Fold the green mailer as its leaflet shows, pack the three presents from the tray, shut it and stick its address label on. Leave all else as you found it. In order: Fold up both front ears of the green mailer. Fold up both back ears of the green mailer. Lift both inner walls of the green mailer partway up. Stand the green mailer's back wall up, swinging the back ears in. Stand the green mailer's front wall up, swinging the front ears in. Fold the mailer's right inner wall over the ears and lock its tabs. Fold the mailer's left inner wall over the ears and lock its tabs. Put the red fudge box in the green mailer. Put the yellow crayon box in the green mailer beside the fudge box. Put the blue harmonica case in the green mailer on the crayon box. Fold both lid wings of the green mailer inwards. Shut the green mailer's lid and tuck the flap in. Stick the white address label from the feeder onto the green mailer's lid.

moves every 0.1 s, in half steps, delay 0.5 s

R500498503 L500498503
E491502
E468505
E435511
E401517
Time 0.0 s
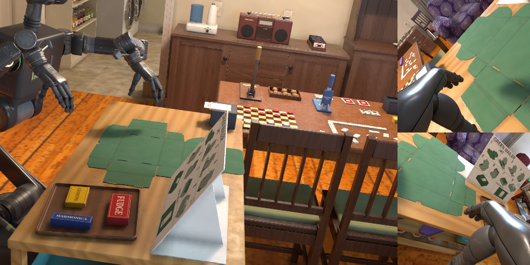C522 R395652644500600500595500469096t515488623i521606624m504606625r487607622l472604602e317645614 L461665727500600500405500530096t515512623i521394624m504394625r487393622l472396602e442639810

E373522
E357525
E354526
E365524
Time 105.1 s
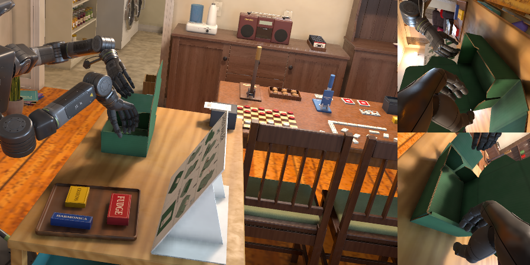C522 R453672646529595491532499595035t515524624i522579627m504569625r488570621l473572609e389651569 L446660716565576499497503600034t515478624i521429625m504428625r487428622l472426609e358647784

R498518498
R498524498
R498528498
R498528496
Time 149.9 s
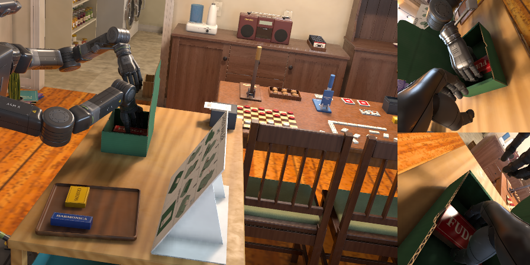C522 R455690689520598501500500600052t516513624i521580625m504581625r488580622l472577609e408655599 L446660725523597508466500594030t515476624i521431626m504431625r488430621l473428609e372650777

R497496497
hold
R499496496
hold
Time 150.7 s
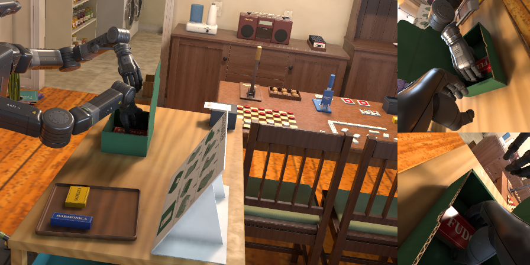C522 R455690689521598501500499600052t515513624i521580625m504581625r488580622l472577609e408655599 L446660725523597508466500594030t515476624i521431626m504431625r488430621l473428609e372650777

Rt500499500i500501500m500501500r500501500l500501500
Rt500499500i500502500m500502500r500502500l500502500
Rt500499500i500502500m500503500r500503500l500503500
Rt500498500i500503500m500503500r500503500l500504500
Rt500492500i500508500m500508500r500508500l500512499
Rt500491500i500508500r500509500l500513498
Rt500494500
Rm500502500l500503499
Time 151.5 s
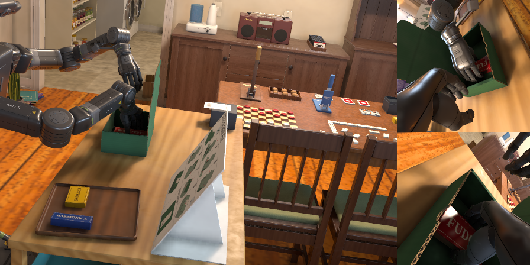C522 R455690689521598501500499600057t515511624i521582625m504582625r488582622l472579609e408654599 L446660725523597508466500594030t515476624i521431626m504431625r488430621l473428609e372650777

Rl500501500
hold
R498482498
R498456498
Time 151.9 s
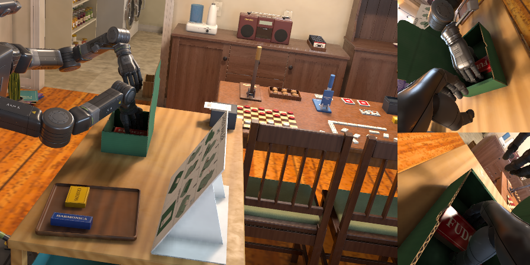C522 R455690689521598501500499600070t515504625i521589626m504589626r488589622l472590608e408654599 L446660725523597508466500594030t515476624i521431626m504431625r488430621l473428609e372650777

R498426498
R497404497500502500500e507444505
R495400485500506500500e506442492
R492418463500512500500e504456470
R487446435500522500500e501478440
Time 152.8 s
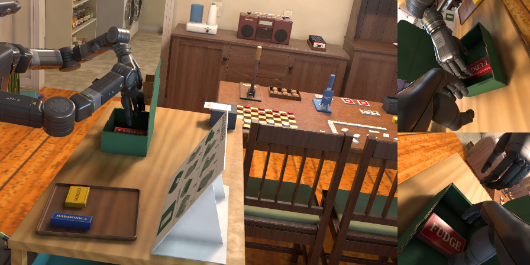C522 R454670687521598500502499600074t515502625i521591625m504591625r488592622l472594608e409642597 L446660725523597508466500594030t515476624i521431626m504431625r488430621l473428609e372650777

R478496386500540502500
R479496388500540502500
R480498386498540502500e458494415
R478498386498540500500
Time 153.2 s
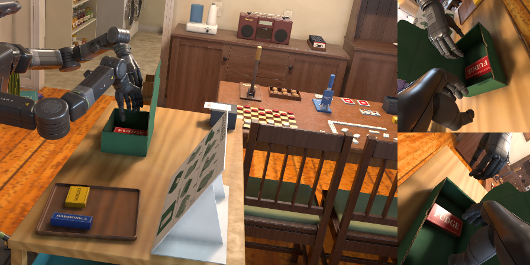C522 R451665668521598496525499597074t515502625i521591625m504591625r488592622l472594608e407642576 L446660725523597508467500594030t515476624i521431626m504431625r488430621l473428609e372650777

R480496386498540500500
R478496386500540500500
R480498384500540500500
R478500386500540500500
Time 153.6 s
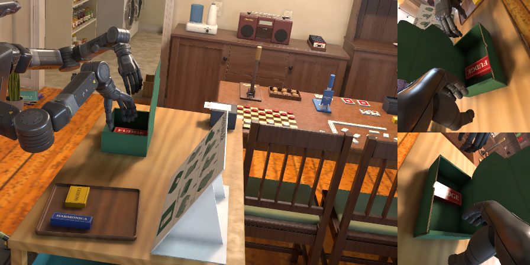C522 R447664645518598491552498586074t515502625i521591625m504591625r488592622l472594608e399642557 L446660725523597508466500594030t515476624i521431626m504431625r488430621l473428609e372650777

R481502387498540502500e435492439
R481508389498538502500
R481516387498538500500
R480526392500538500500
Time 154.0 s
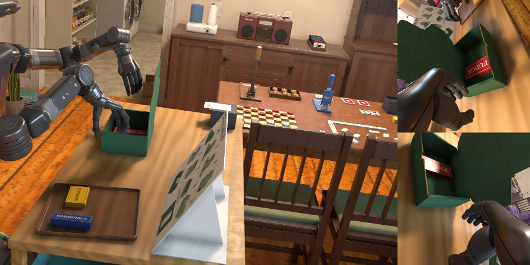C522 R443664624515598486572499570074t515502625i521591625m504591625r488592622l472594608e390642545 L446660725523597508466500594030t515476624i521431626m504431625r488430621l473428609e372650777

R480530392500538500500
R480536392500538500500
R480540394498538500500
R485532417498530500500
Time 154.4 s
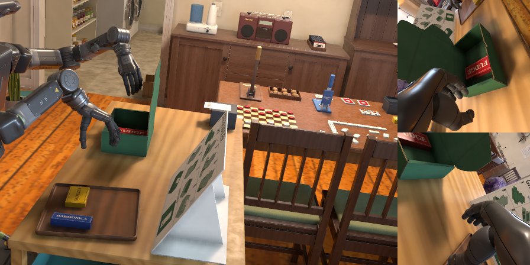C522 R439666597510598482590499544074t515502625i521591625m504591625r488592622l472594608e372642529 L446660725523597508466500594030t515476624i521431626m504431625r488430621l473428609e372650777

R493514459
R497502488500504500500
hold
hold
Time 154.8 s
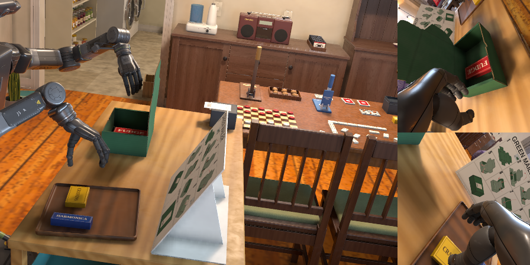C522 R435673574505598480598499517074t515502625i521591625m504591625r488592622l472594608e356642520 L446660725523597508466500594030t515476624i521431626m504431625r488430621l473428609e372650777

hold
hold
R498498502
R499498504
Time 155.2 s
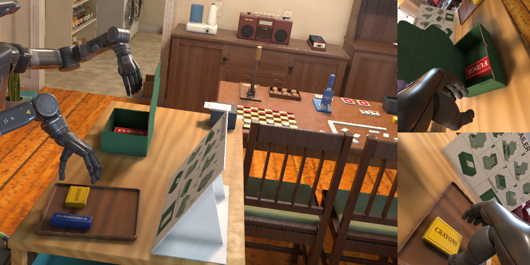C522 R433676566502598479600499508074t515502625i521591625m504591625r488592622l472594608e352642519 L446660725523597508466500594030t515476624i521431626m504431625r488430621l473428609e372650777

hold
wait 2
R498528498t500499500i500501500m500501500r500501500l500501500
R498560498500502500500
R496570499
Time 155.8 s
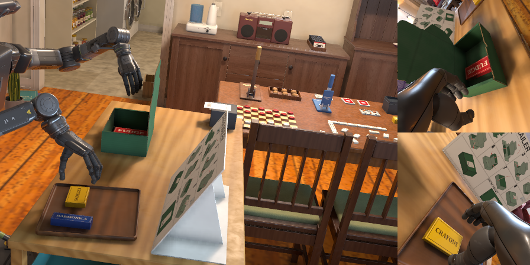C522 R433676567502598479600499508074t515502625i521591625m504591625r488592622l472594608e353642519 L446660725523597508466500594030t515476624i521431626m504431625r488430621l473428609e372650777

R498554500
R498530500
hold
hold
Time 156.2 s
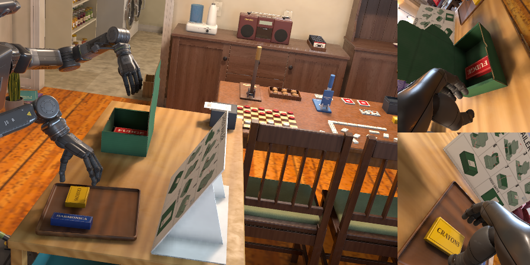C522 R433680567502598479600499507075t515502625i521592625m504591625r488593622l472594607e353643519 L446660725523597508466500594030t515476624i521431626m504431625r488430621l473428609e372650777

hold
Rt500504500i500495500m500495500r500496500l500495502
hold
Rt500504500m500495500r500496500l500495501
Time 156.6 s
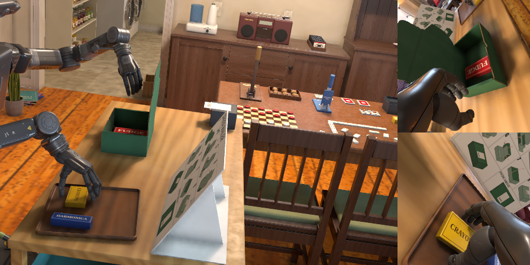C522 R433690567502598479600500507076t515501625i521592625m504592625r488593622l472593608e351646519 L446660725523597508466500594030t515476624i521431626m504431625r488430621l473428609e372650777

Rt500504500i500495500m500495500r500495500l500496500
Rt500504500i500495500m500495500l500497500
Rt500504500i500495500m500495500r500495500l500496500
Rt500504500i500495500m500495500r500495500l500496500
Rt500504500i500495500m500495500r500495500l500496500
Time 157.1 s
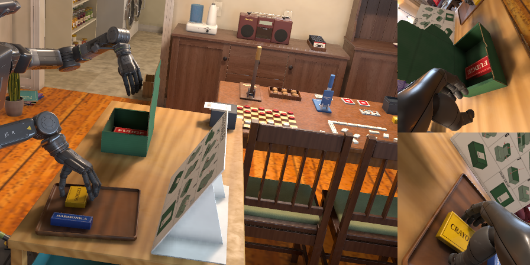C522 R433690567502598479600500507068t515505625i521587625m504587626r488589622l473588610e351646519 L446660725523597508466500594030t515476624i521431626m504431625r488430621l473428609e372650777

Rt500504500i500495500m500495500r500495500l500496500
Rt500499500i500495500m500499500r500495500l500496500
Rt500503500i500499500r500493500l500495500
Rt500510499i500497499m500498499
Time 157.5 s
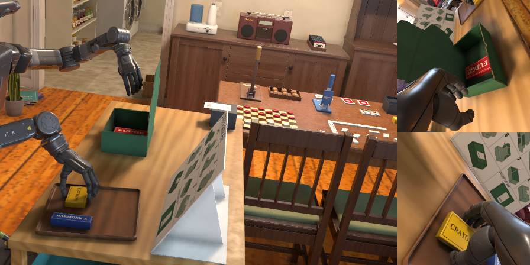C522 R433690567502598479600499507057t515509625i521581625m504581626r488583622l473583609e351646519 L446660725523597508466500594030t515476624i521431626m504431625r488430621l473428609e372650777

Rt501517499i500495499m500496499r500498500
Ri500494499r500498499
Rt500516498i499492499m500495499l500498500
hold
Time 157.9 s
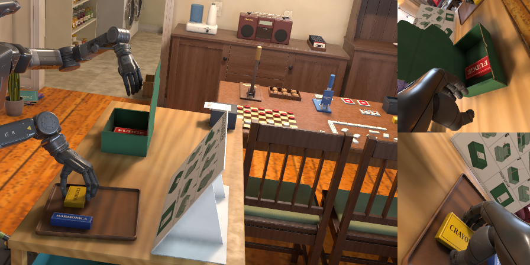C522 R433690567502598479600499507054t515509625i521578626m504579626r488577622l473577609e351646519 L446660725523597508466500594030t515476624i521431626m504431625r488430621l473428609e372650777

Rr500498500
Rt499515498
hold
R498484500e502490500
R499458504
R502436518500492498500
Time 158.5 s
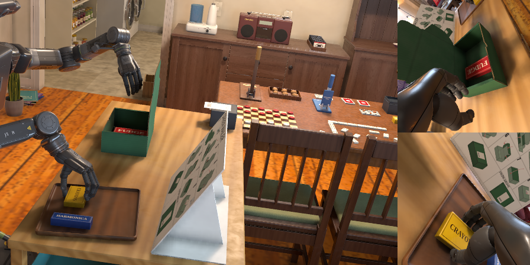C522 R433690567502598479600500507052t516512624i521578625m504578625r487576622l473574609e351646519 L446660725523597508466500594030t515476624i521431626m504431625r488430621l473428609e372650777

R505434542500482500500
R511440565500472500500
R517444582500466500500
R518448588500462500500
R517450593500462500500e570490536
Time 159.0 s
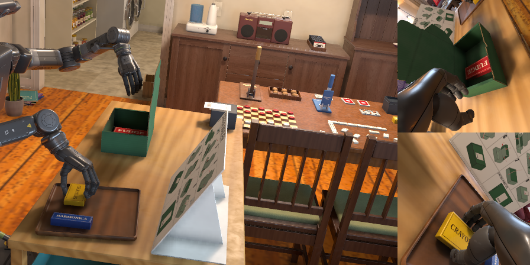C522 R433685567502598479600499507052t515512624i521578625m504578625r487576622l473574609e353644519 L446660725523597508466500594030t515476624i521431626m504431625r488430621l473428609e372650777

R514458591500462500500e563488535
R516464591500462500500
R516474589500462500500
R516480591502460500500
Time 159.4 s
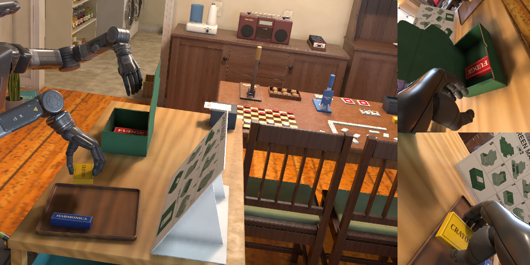C522 R436674579506598480597499524052t515512624i521578625m504578625r487576622l473574609e361643522 L446660725523597508466500594030t515476624i521431626m504431625r488430621l473428609e372650777

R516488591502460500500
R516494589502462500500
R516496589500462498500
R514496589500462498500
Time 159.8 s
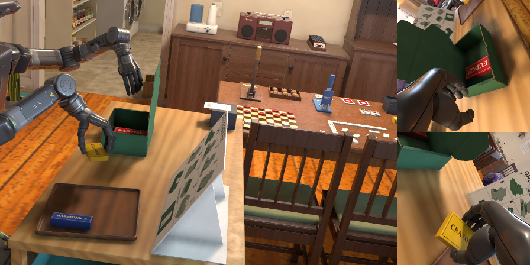C522 R440665600511598482585500553052t515512624i521578625m504578625r487576622l473574609e378641532 L446660725523597508466500594030t515476624i521431626m504431625r488430621l473428609e372650777

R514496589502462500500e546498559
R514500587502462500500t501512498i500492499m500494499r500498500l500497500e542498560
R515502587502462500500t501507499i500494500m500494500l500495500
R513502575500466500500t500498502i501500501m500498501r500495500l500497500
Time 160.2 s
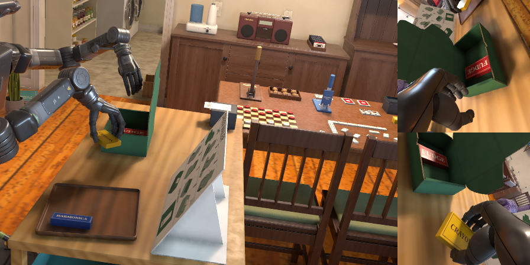C522 R444663619515598486567500574052t515512624i521578625m504578625r487576622l473574609e389642543 L446660725523597508466500594030t515476624i521431626m504431625r488430621l473428609e372650777

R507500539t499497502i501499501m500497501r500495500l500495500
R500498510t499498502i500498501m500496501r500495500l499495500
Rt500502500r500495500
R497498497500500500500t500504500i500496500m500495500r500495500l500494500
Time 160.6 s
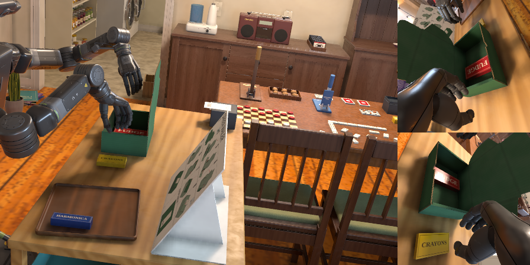C522 R447663636518598491547500588030t515527622i520570624m504573624r487574622l473573609e396642553 L446660725523597508466500594030t515476624i521431626m504431625r488430621l473428609e372650777

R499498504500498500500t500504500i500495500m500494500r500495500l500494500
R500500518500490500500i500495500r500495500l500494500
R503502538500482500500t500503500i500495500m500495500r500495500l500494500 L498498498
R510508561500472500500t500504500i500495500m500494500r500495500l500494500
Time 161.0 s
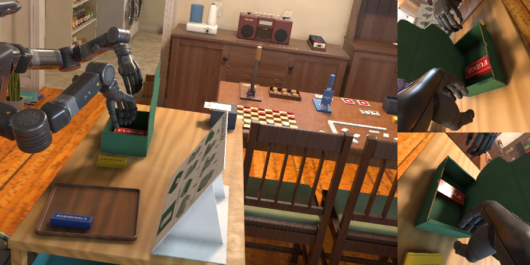C522 R449664646519598493533500594026t515526624i521567625m504568625r487569622l473567609e401642561 L446660725523597508466500594030t515476624i521431626m504431625r488430621l473428609e372650777

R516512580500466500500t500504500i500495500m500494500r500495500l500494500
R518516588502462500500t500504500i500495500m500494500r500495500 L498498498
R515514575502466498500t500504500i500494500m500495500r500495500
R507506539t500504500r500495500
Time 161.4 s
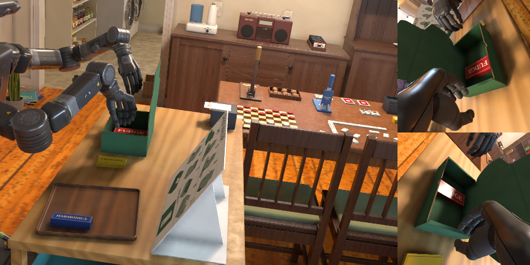C522 R450664649520598494529500596015t515531624i521560625m504560626r487562622l472559610e402642564 L446660725523597508466500594030t515476624i521431626m504431625r488430621l473428609e372650777

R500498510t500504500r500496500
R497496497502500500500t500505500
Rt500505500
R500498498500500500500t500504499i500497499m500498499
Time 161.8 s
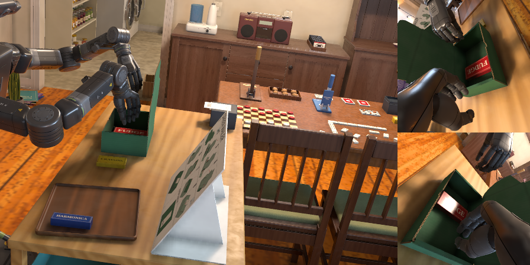C522 R453667666520598499505500600004t515535624i521555626m504553626r487556622l472553610e408644581 L446660725523597508466500594030t515476624i521431626m504431625r488430621l473428609e372650777

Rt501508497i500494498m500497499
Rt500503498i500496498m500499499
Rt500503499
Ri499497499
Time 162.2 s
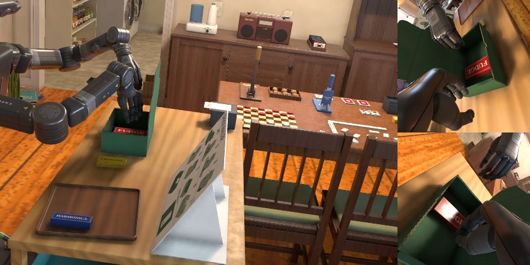C522 R454668669521598500500500600000t515540625i521552626m504551626r487551622l472553610e408644582 L446660725523597508466500594030t515476624i521431626m504431625r488430621l473428609e372650777

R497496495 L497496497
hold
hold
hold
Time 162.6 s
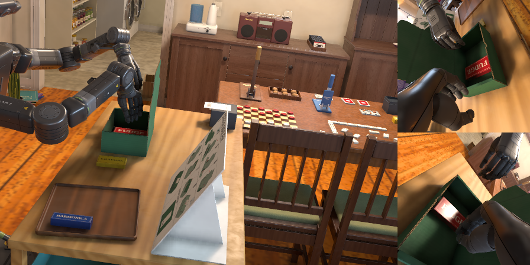C522 R454668669521598500500500600000t515541624i521551625m504549625r487551622l472553610e408644583 L446660725523597508466500594030t515476624i521431626m504431625r488430621l473428609e372650777

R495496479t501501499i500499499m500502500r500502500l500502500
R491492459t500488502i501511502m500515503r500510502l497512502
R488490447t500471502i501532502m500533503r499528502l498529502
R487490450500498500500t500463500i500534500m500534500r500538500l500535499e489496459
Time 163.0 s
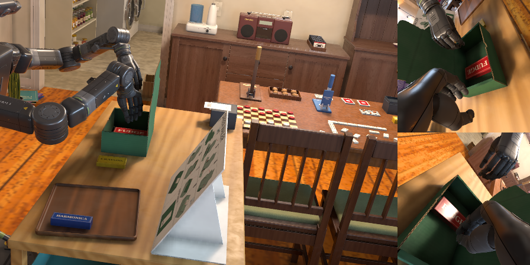C522 R454668669521598500500500600000t515541624i521551626m504550625r487551622l472553610e408644582 L446660725523597508466500594030t515476624i521431626m504431625r488430621l473428609e372650777

R487490452l502526496
R489490451t500485498i499515498m500514498l502513496 L498498498
R489492449i500508499r500505498l501507497
R489492449r500502499
